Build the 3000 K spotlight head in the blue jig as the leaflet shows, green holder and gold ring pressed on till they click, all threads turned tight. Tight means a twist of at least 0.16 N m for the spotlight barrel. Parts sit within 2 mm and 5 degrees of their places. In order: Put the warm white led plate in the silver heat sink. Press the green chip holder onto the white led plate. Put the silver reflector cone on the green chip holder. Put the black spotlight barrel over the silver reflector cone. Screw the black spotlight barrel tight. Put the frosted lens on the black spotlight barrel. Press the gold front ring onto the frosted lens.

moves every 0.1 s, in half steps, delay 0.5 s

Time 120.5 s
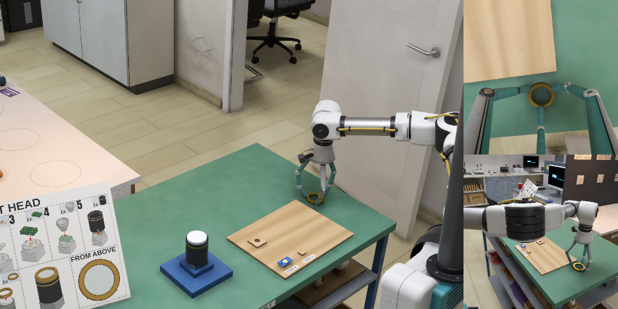C531 R578787680500600500490500600051t500470698i528517699m471517699e656700630

R395444390e432464496
R392446389502500499500e425466494
R392448387e415464491
R392450387e408464487
R392452387e402466482
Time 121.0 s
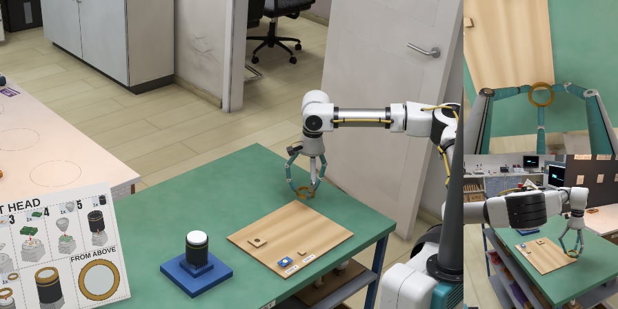C531 R563774664501600501489499599051t500470698i528517699m471517699e648693629

R392454387500500500500i459477483m540473483e399468477
R390456388502498499500e399470471
R390454388e393470464
R391458385e391474458
R391460385500500500500e388476451
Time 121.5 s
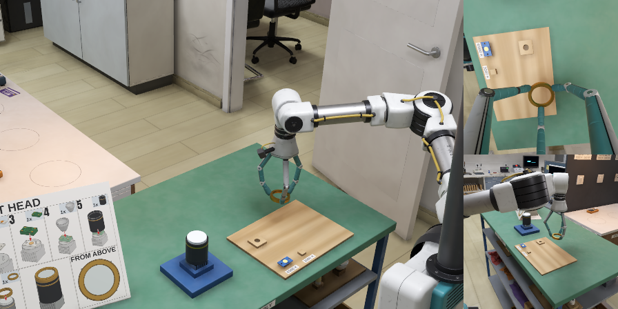C531 R542764644501600502489498599051t500470698i528517699m471517699e630684627

R391464383500500500500i461475483m541474482
R389466386
R389472386
R392482389502500499500e387498424
R407502403
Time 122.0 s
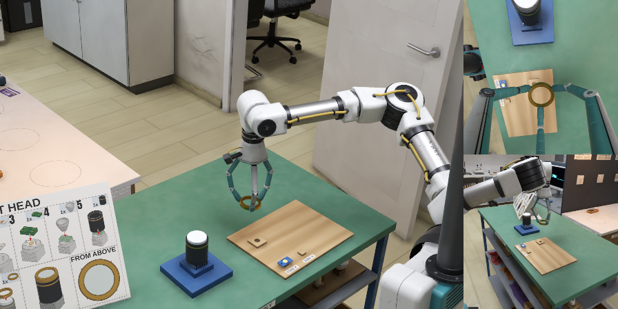C531 R517755618502600503488497599051t500470698i527517699m471517699e607677619

R428520422
R456534451
R478536475
R493528490
hold
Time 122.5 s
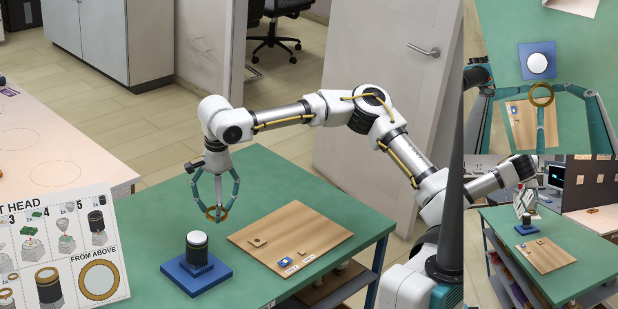C531 R495750596503600504488496599051t500469698i527517699m471517699e584675604

R501504497m542474482
hold
R501500497
hold
hold
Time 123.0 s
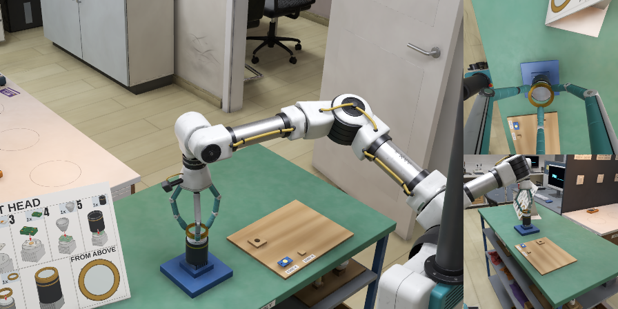C531 R489757590503600504489496599051t500469698i527517699m471517699e578679601

hold
R499502498503498497500
R498508501505498494500
R497512499
R499514498
R501512497
R501508497
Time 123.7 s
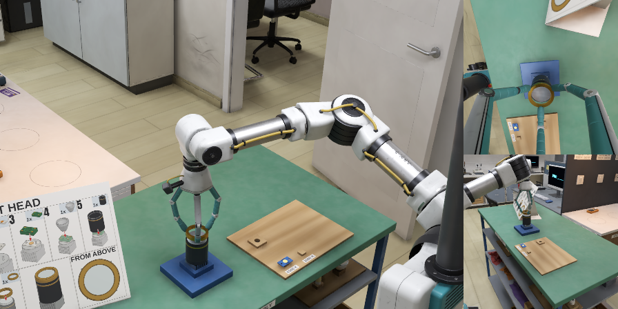C531 R489757590503600505488496599051t500469698i527517699m471517699e578679601

Rt500529492
hold
hold
R501504497
R501508497
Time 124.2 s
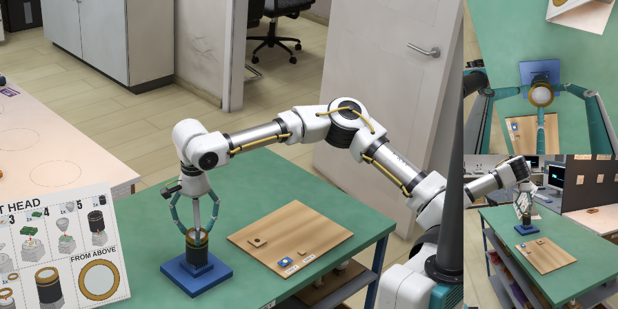C531 R489760590505600506487495599051t500469698i527517699m471517699e576681600

R501512497
R501514496
R499518496
R499522498
R499526498e491510499
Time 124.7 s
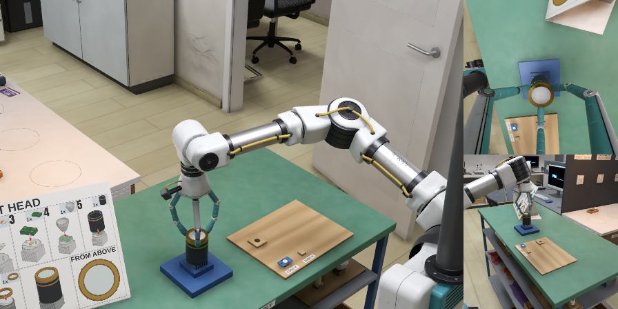C531 R489761590505600506488495599051t500469698i527516699m471517699e576681600

R501528497
R501526497t500533489i459476483m543475482
Rt500534489i459475483m545475482
R501524497i458475482m545474481
R501524497t500535488i456473481m547472480
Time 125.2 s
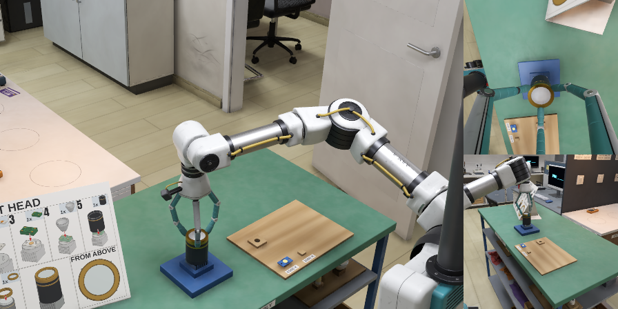C531 R489761590505600506488495599051t500469698i526516698m470517699e576682600

Rt500536488i456473480m548472479
Ri455472480
Rm549471478
Ri455472479
R501520497
R501514497t500536487
R501508497
R501504497
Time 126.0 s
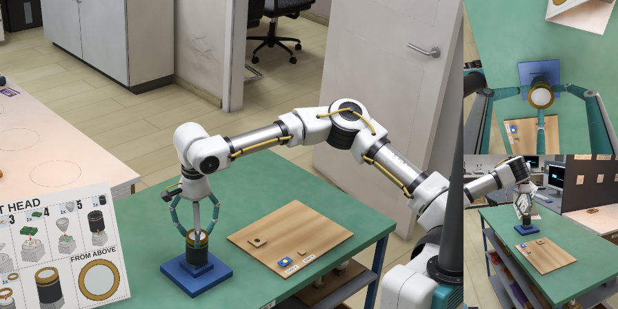C531 R489762590504600506488494599051t500470697i526517698m470518699e576681600

R501498497
R501492497
R501490497
R501488497
R501490496
R501490496
hold
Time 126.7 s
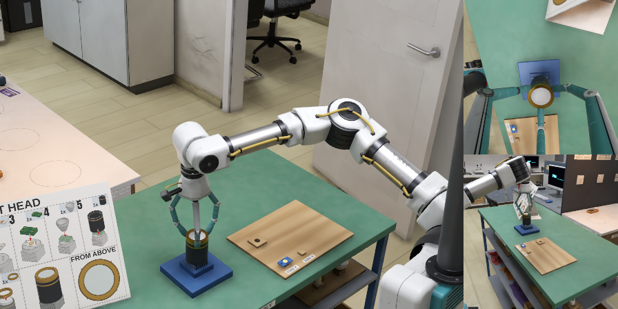C531 R489761590505600506488495599051t500470697i526517698m470518699e576681600

hold
hold
hold
R501500496
R501506496
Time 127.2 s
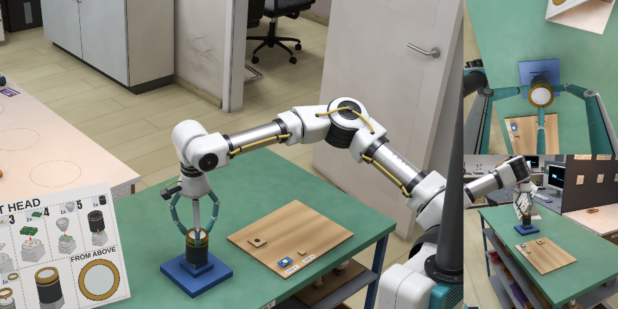C531 R489760590505600506487494599051t500470697i526516698m471518699e576680600

hold
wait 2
Rt500528492i464479486m537476486
Rt500510498i487493497m513492497
Rt500499500i501500500m500501500
Rt500499500i501500500m499501500
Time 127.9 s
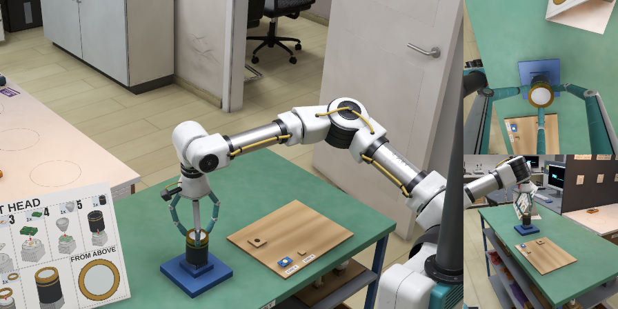C531 R489761590505600506487494599051t500470697i526516698m471518699e576681600

Rt500499500i501501500m499501500
Rt500499500i501501500m499501500
Rt500495500i505503500m495502500
Rt500491501i507504500m494502500
Ri506503501m496501501
Rt500496501m499500500
Rt500499501
hold
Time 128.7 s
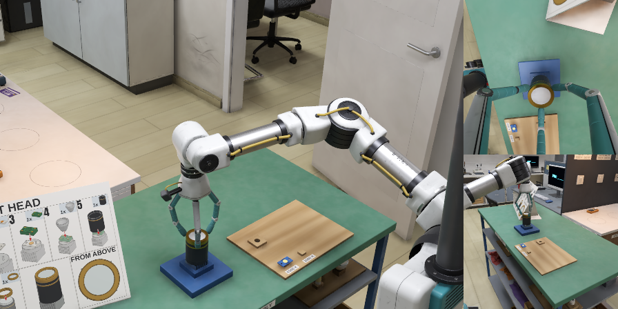C531 R489761590505600506487495599058t500466698i530518698m468520699e576681600

hold
R501488496m499500500
R501472496
R499450498
R499430498e499472484
R499414498e495466478
R501404496e499462475
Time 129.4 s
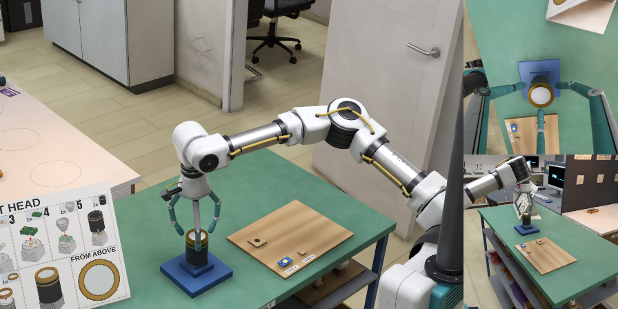C531 R489761590505600506487495599072t500458699i536522699m464521699e576681600

R501410496
R501424496
R501450496
R499466496
hold
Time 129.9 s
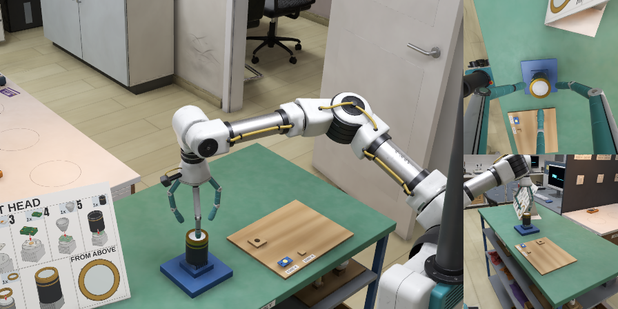C531 R489745590505600506487495599072t500458699i536522699m463521699e577675597

hold
hold
R501498497
hold
hold
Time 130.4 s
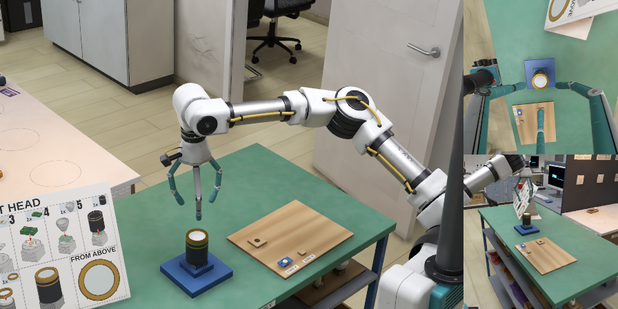C531 R489736590505600506487495599072t500458699i536522699m463521699e577671594

hold
hold
hold
hold
hold
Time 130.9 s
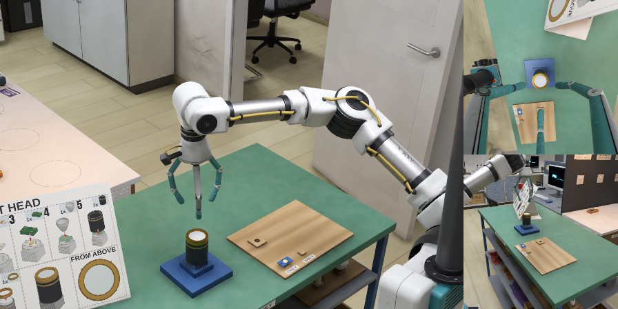C531 R489736590505600506487495599072t500458699i536522699m463521699e577671594

hold
hold
hold
hold
hold
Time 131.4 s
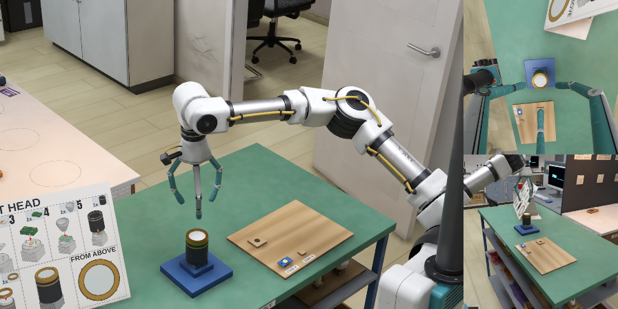C531 R489736590505600506487495599072t500458699i536522699m463521699e577671594

done
